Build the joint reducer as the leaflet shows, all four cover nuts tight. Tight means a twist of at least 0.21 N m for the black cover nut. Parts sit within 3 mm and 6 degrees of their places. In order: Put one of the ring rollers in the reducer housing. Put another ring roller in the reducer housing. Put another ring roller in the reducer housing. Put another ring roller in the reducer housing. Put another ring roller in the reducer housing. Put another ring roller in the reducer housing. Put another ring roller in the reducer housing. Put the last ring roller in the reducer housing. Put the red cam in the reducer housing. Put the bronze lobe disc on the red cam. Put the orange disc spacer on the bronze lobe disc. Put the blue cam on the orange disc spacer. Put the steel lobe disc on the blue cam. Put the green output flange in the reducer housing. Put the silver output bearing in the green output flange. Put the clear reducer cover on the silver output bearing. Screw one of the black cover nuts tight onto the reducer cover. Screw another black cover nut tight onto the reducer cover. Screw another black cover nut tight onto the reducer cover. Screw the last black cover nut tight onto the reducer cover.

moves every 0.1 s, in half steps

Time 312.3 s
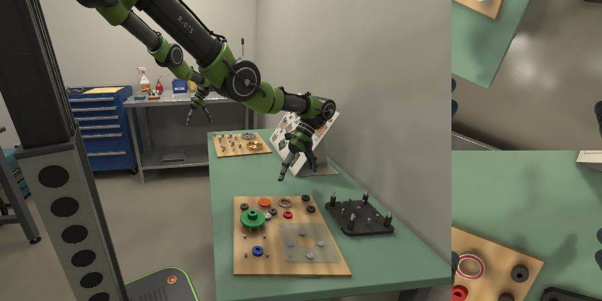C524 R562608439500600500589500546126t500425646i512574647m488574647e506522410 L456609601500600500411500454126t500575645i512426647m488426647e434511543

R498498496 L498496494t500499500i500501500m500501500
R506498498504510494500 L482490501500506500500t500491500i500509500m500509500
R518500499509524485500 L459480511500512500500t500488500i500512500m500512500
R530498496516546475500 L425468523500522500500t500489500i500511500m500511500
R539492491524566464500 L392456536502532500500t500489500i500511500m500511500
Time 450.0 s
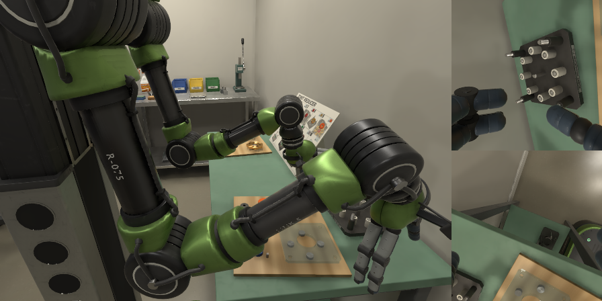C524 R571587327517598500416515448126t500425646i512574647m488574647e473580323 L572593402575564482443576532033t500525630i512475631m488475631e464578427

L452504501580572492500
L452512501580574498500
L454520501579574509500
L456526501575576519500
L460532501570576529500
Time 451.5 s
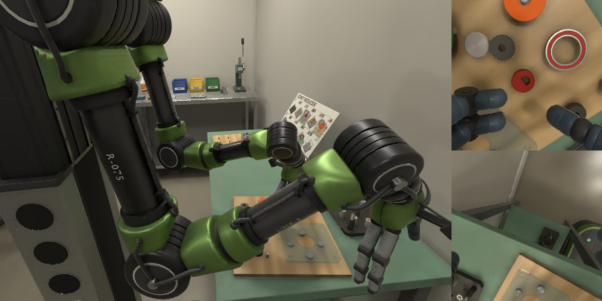C524 R571587327517598500416515448126t500425646i512574647m488574647e473580323 L547614402500600500577500564033t500525630i512475631m488475631e458579426

L492508501
hold
hold
hold
hold
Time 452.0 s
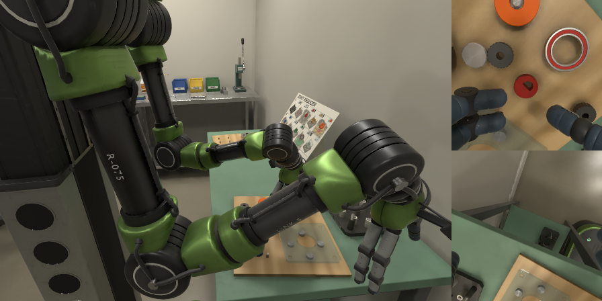C524 R571587327517598500416515448126t500425646i512574647m488574647e473580323 L547615402500600500581500558033t500525630i512475631m488475631e456580427

L496502502500490498500
L496508504500482498500
L496526502
L498540502
L498548500500496500500
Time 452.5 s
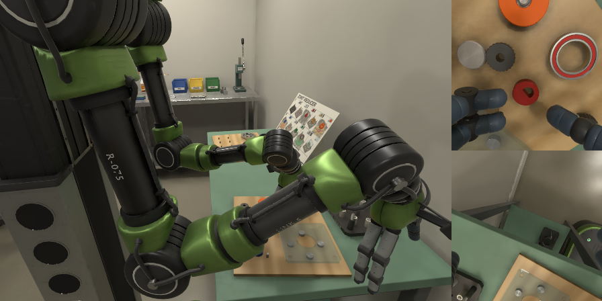C524 R571587327517598500416515448126t500425646i512574647m488574647e473580323 L546620402500600500577500564033t500525630i512475631m488475631e456580427

L498548502
L496536500
L498524500
hold
L498504502
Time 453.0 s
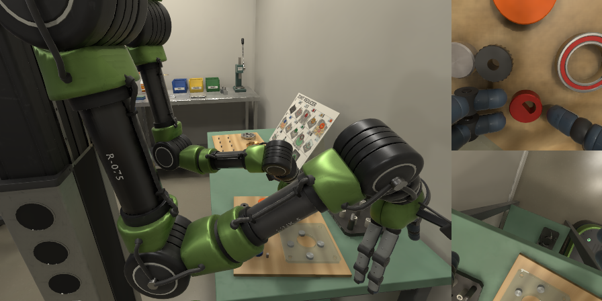C524 R571587327517598500416515448126t500425646i512574647m488574647e473580323 L546626402500600500576500565033t500525630i512475631m488475631e455580428

hold
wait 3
L496500498
L496502498500502500500
L496504498
L498506498
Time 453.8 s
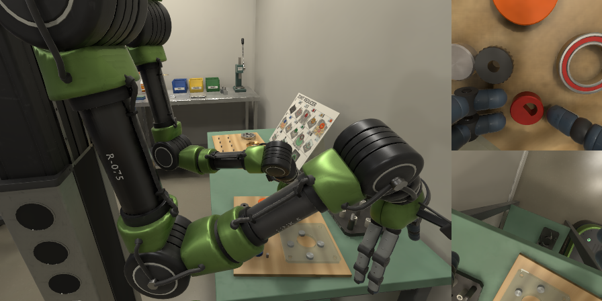C524 R571587327517598500416515448126t500425646i512574647m488574647e473580323 L546627402500600500577500564033t500525630i512475631m488475631e455580428

L498506500
L498504500
L498504500
L498506500t500501500
L498498500m500500499
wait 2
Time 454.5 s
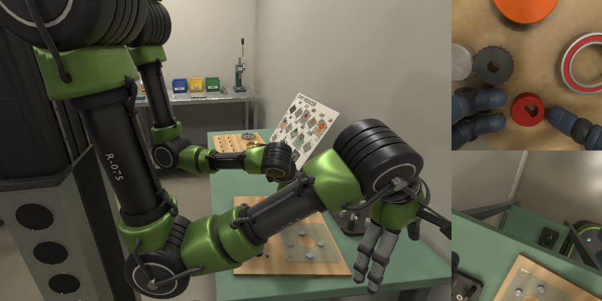C524 R571587327517598500416515448126t500425646i512574647m488574647e473580323 L546627402501600500577499564033t500526629i512475631m488475630e455580428

hold
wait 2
Lt500498500i500503500m500502500
Lt500495500i500505500m500505500
Li500505500
Lt500495500i500505500m500505500
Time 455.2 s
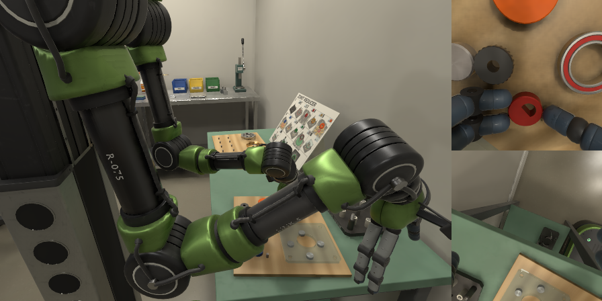C524 R571587327517598500416515448126t500425646i512574647m488574647e473580323 L546627402500600500577500564025t500522629i512480631m488479630e455580428

Lt500495500i500505500m500505500
Lt500501500i500500499m500505500
L496502502t500499499i500501499m500500499
Lt500497498i500503498m500501499
L498504502m500500499
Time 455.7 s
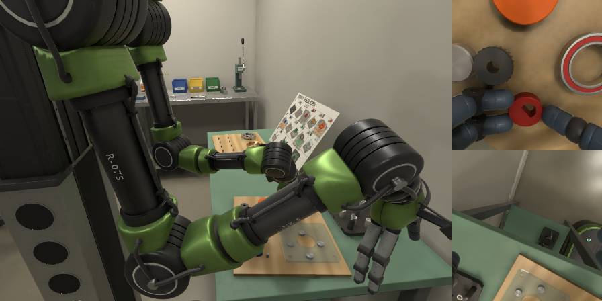C524 R571587327517598500416515448126t500425646i512574647m488574647e473580323 L546627402501600500577500564022t500520629i512481630m488481630e455580428

hold
L498502500
hold
Lt500497499m500502499
L498500500
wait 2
L498494500
L498488500
L498476500
L504464500
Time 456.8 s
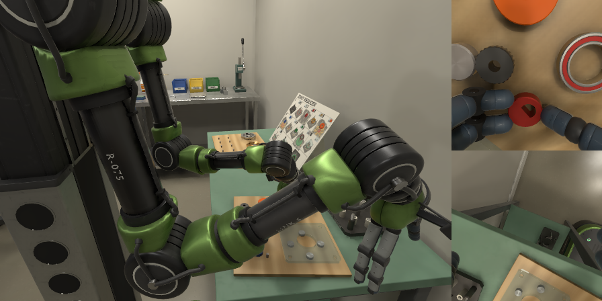C524 R571587327517598500416515448126t500425646i512574647m488574647e473580323 L546626402500600500577500564022t500520629i512481630m488481630e455580428

L522448500500498500500
L544438499500494500500
L578436499500490500500
L606444497500488500500
L630454495500486500500
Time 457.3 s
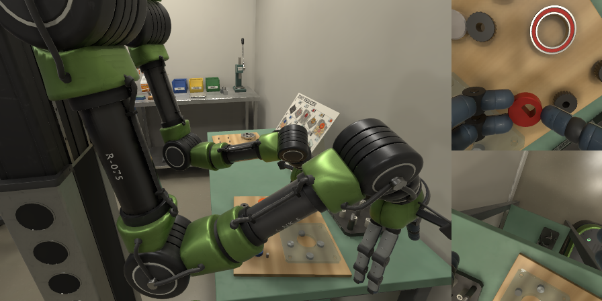C524 R571587327517598500416515448126t500425646i512574647m488574647e473580323 L557615401500600500574500568022t500520629i512481630m488481630e467577423

L640462496500486500500
L646474496500484500500
L644486498500484500500
L632502497500486500500
L614516498500488498500
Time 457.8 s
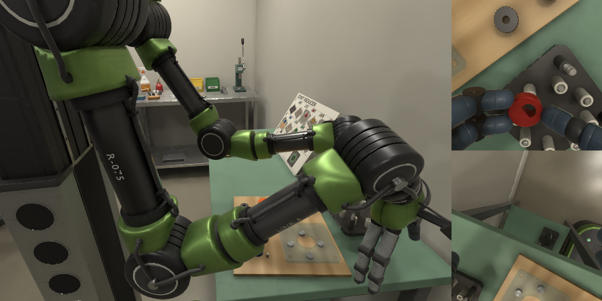C524 R571587327517598500416515448126t500425646i512574647m488574647e473580323 L588610400499600500566501575022t500520629i512481630m488481630e495563415

L582528498500490498500
L552534500
L526530500
L510520501
hold
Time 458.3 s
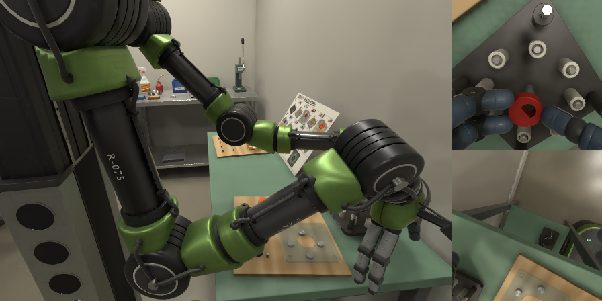C524 R571587327517598500416515448126t500425646i512574647m488574647e473580323 L600616400499600500563500578022t500520629i512481630m488481630e507553413

L498504502
hold
hold
hold
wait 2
L498500500
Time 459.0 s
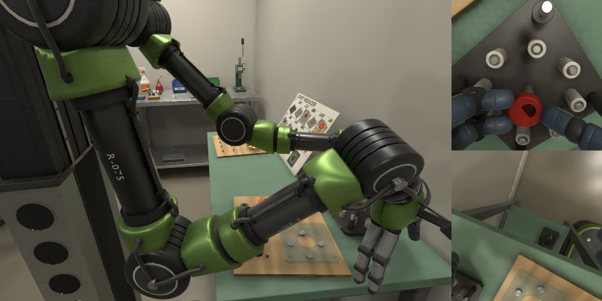C524 R571587327517598500416515448126t500425646i512574647m488574647e473580323 L600617400499600500563500578022t500520629i512481630m488481630e507553413

L500502500
L500502500
L500504500
L498504500
L498504500
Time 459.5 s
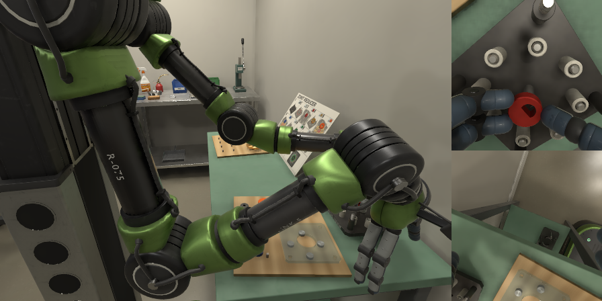C524 R571587327517598500416515448126t500425646i512574647m488574647e473580323 L600618400499600500563500578022t500520629i512481630m488481630e508553412

L496504502
L496504502
L496504502
L498504502
hold
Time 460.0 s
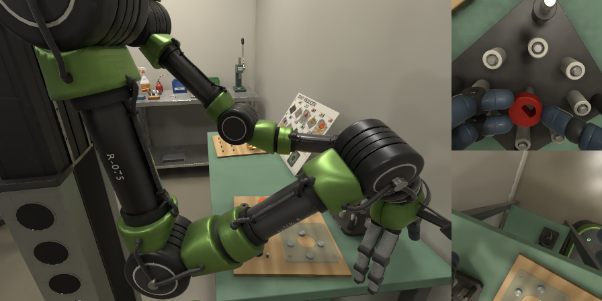C524 R571587327517598500416515448126t500425646i512574647m488574647e473580323 L600619400499600500563500578022t500520629i512481630m488481630e508552412

hold
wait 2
L496500500
L496504500
L496508500
L498508502
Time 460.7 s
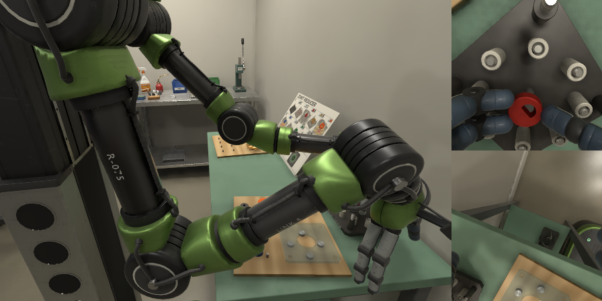C524 R571587327517598500416515448126t500425646i512574647m488574647e473580323 L600620400499600500563500578022t500520629i512481630m488481630e508552412

L498510502
L498510502
L496508500
hold
hold
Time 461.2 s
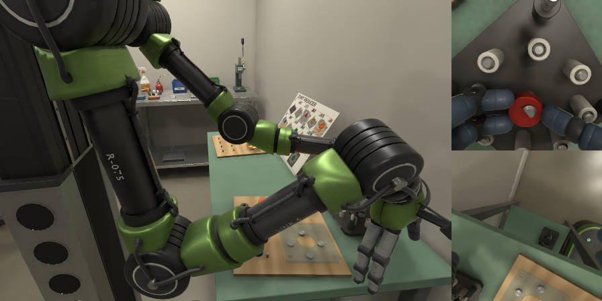C524 R571587327517598500416515448126t500425646i512574647m488574647e473580323 L600622400499600500563500578022t500520629i512481630m488482630e508552412

hold
Lt500498500i500501500m500501500
L498500500t500500499i500499500m500501500
Lt500502500i500498500m500498500
Lt500503500i500497500m500497500
Lt500504500i500495500m500495500
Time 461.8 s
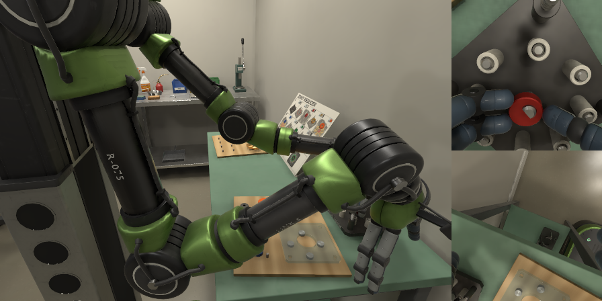C524 R571587327517598500416515448126t500425646i512574647m488574647e473580323 L600622400499600500563501578025t500522629i512481630m488480630e508552412

Lt500508500i500490500m500492500
Lt500515508i500479508m500484508
Lt500520516i500467517m500479516
L496500498t500522514i500458515m500475514
L496506498500500500500t500524510i500459508m500484507
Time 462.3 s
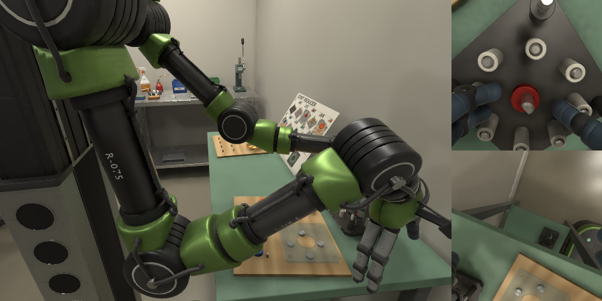C524 R570587327518598500416515448126t500425646i512574647m488574647e473580323 L600620400500600500563500578052t500532641i512469644m488457644e508552412

Lt500528504i500458501m500487502
Lt500535501i500455496m500488501
Lt500541499i500453493m500488501
Lt500544496i500449490m500490500
Lt500545494i500445488m500496500
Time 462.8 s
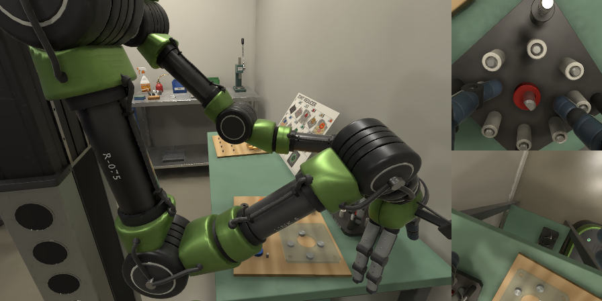C524 R570587327518598500416515448126t500425646i512574647m488574647e473580323 L600619400500600501564499577064t500535648i512468649m488441647e508552412

Lt500547491i500441486m500503500
Lt500550489i500437483m500505500
Lt500553487i500435481
hold
Lt500552487
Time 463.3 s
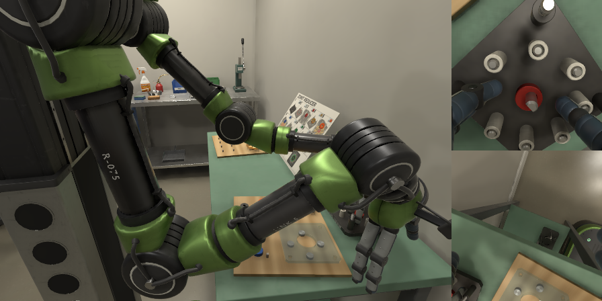C524 R570587327518598500416515448126t500425646i512574647m488574647e473580323 L599619400500600501566500576064t500537648i512468649m488444647e508552412

Li500435481
hold
Lm500501499
hold
Li500465485
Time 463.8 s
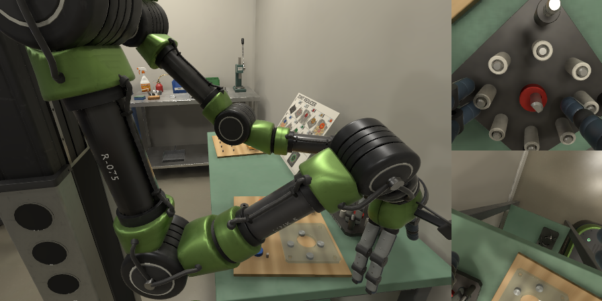C524 R570587326518598500416515448126t500425646i512574647m488574647e473580323 L599619399500600501566500575079t500542647i512443647m488449647e507553412

hold
Li500466486m500495500
hold
Lm500494499
Li500466487m500493499
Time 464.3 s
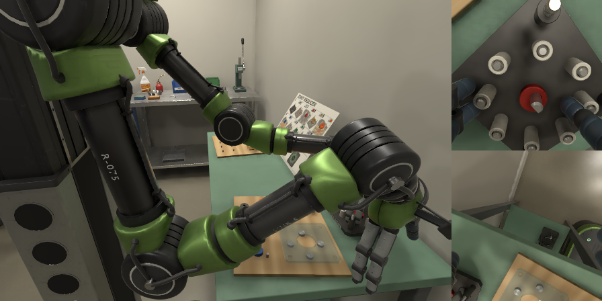C524 R570586326518598500416515448126t500425646i512574647m488574647e473580323 L599619399500600500566500575079t500542647i512443647m488449647e507553412

Lm500492499
Li500467487
Lm500491499
Lm500490499
Li500468488
Lm500490498
Li500469488m500489498
hold
Lm500488498
Li500470489
Lm500487497
Li500471489
Lm500486497
hold
Li500472490m500485497
Lm500484497
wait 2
Li500473490m500483496
Li500473491
Li500474491
L507518508m500482495
L507510508
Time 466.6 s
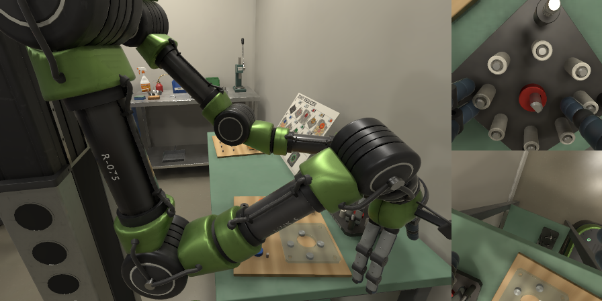C524 R570586326518598500416515448126t500425646i512574647m488574647e473580323 L599620399500600500566499575079t500542647i512443646m488447647e507553412

L507496508i500474492m500481496
L507472508i500475492m500480495
L507442508
L498420524500476500500m500479495
L482422553500450498500i500478493
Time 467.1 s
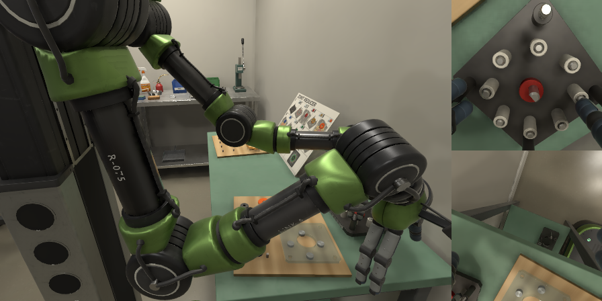C524 R571587327517599500416515448126t500425646i512574647m488574647e473580323 L600613400500600500563500578122t500571643i512428643m488435644e507554413

L462448581500422498500t500502499i500503501m500503501
L453468606498404496500t500488504i500519506m500513503
L448482610493398484500t500477507i500522506m500515503
L447482606490402465500t500481505
L447476598484408445500
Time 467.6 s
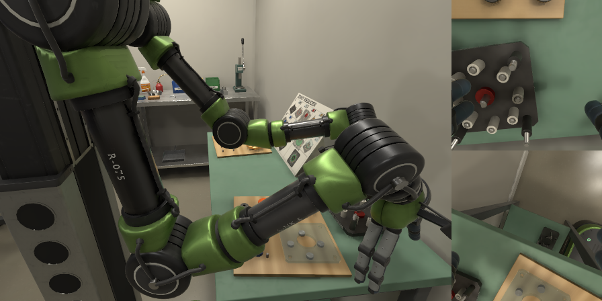C524 R571587327517598500416515448126t500425646i512574647m488574647e473580323 L592605419509600498505502600103t500562645i512442646m488443646e501560421

L446470594481414433500i500503501
L446468594477416431500
L445472596471416436500
L445478602466414442500
L445484608460412449500
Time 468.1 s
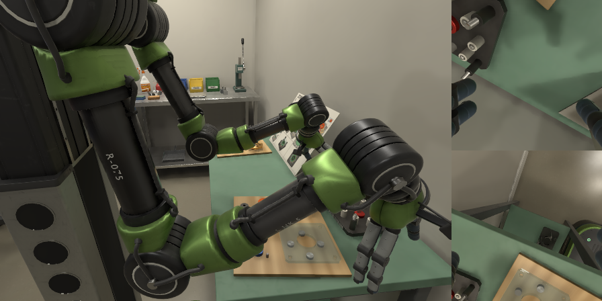C524 R571587327517598500416515448126t500425646i512574647m488574647e473580323 L582599439554584501452530583095t500557646i512444647m488444646e478574430

L444490612455410455500
L442494616449410459500
L440498618445410466500
L440500620444410470500
L440502622442410474500
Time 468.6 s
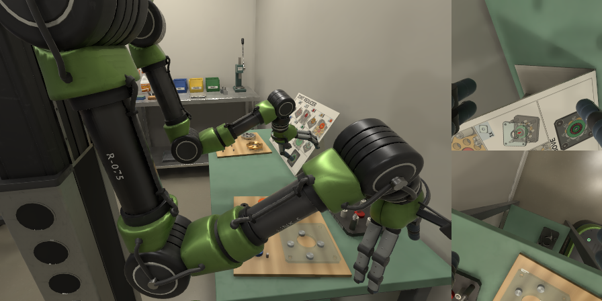C524 R571587327517598500416515448126t500425646i512574647m488574647e473580323 L571598463571568516430568523095t500557646i512445647m488444646e464578437

L442506622440410476500
L442506624440410478500
L442508622440410478500
L440510622438410480500
L442512622439410482500
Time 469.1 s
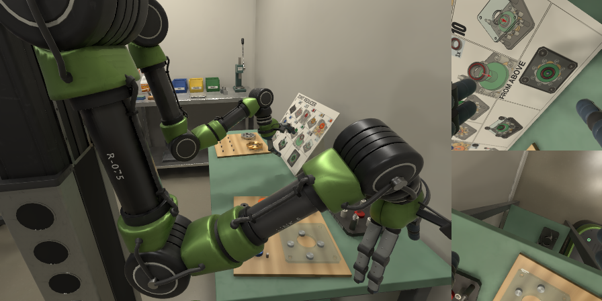C524 R571587327517598500416515448126t500425646i512574647m488574647e473580323 L559599490566568532452571449095t500557646i512445647m488444646e460579442

L444514622439410486500
L446516620437410490500
L448518616438408496500
L450522612436410502500
L451526608437410510500
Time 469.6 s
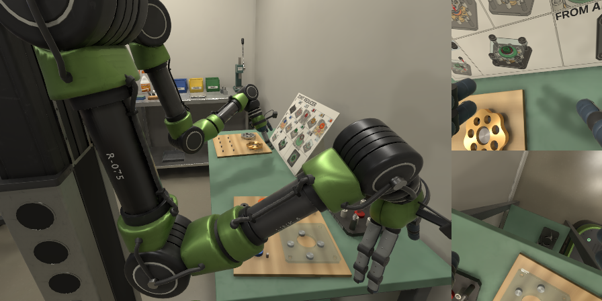C524 R571587327517598500416515448126t500425646i512574647m488574647e473580323 L548604515546581536506538408095t500557646i512445647m488444646e463577453

L455530605437412518500
L459532599438414526500
L463534595436418535500
L466530581442426536500
L472522564454442531500
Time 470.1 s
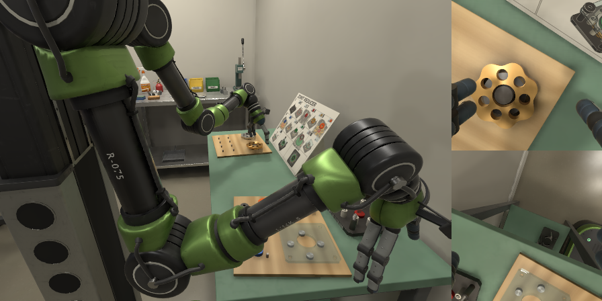C524 R571587327517598500416515448126t500425646i512574647m488574647e473580323 L539611536512599512558503419095t500557646i512445647m488444646e472567474

L481512539469460522500
L489504519
hold
L498498498500498502500
L498498498
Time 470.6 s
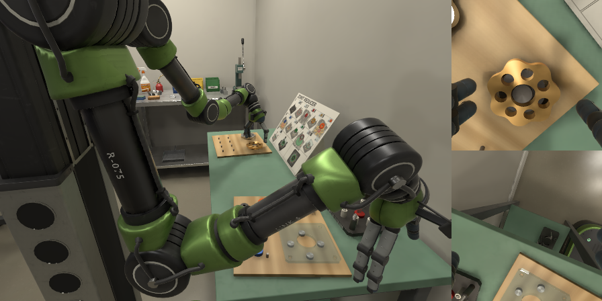C524 R571587327517598500416515448126t500425646i512574647m488574647e473580323 L537613541501600500572499430095t500557646i512445647m488444646e476561481

hold
Li500497500
Li500500501
hold
Li500500501
hold
Li500498500
Li500498500
Li500498500
Li500498500
Li500498500
Li500498500
Li500498500
Li500498500
Li500498500
Li500498500
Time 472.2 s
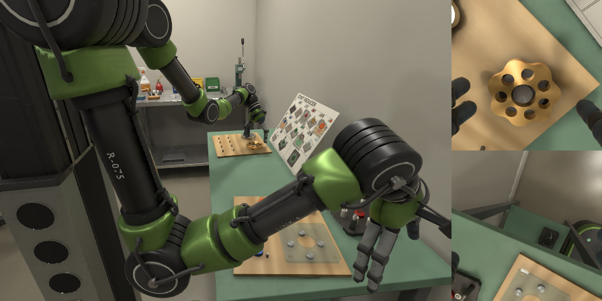C524 R571587327517598500416515448126t500425646i512574647m488574647e473580323 L537614541500600500572500430099t500557646i512437648m488444646e476561481

Li500498500
Li500498500
L500498496i500498500
Li500498500
Li500498500
Li500498500
Li500498500
Li500498500
Li500497500
L496498496i500492498
L494502496
